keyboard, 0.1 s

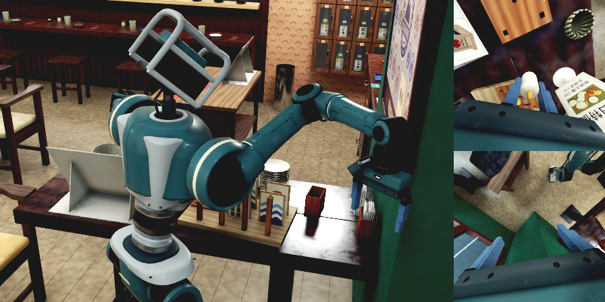R 363 598 980, 0 100 0, -63 0 78, 110. L -115 892 1875, 1 100 1, 74 -1 67, 32. Base. Camera 1800, 1 41 91, 100 -3 0

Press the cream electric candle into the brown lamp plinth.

L> a18 w8 q4 x31
